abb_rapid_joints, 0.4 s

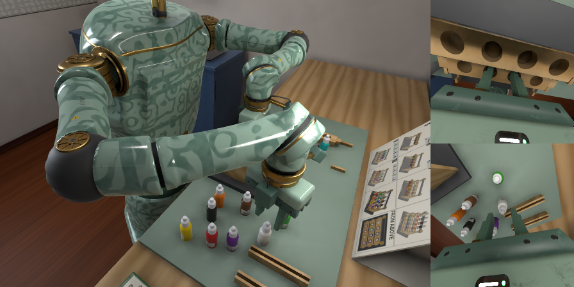R joints 105 41 -88 90 130 -115 12, 565 -227 927, 0 1 -100, 97 -26 0, 36. L joints 102 15 -89 109 126 -111 131, 418 5 900, 0 0 -100, 0 -100 0, 36. Torso joints 228. Base. Camera 621 -536 1347, -40 67 -63, 85 53 2
T_ROB_R: MoveAbsJ [105.1,41.3,-87.6,90.2,129.8,-114.7,11.8], vmax, fine, tool0;
T_ROB_R: g_MoveTo 36.2;
T_ROB_L: MoveAbsJ [102.2,15.0,-88.6,109.3,125.8,-111.4,130.7], vmax, fine, tool0;
T_ROB_L: g_MoveTo 36.1;
Set_torso [227.9];
Set_base [0.0,0.0,0.0];

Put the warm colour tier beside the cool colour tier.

T_ROB_R: MoveAbsJ [105.2,41.2,-87.6,90.2,129.9,-114.7,11.8], vmax, fine, tool0;
T_ROB_L: MoveAbsJ [107.4,16.8,-85.5,109.0,134.1,-115.3,126.5], vmax, fine, tool0;
Set_base [0.1,0.0,0.0];
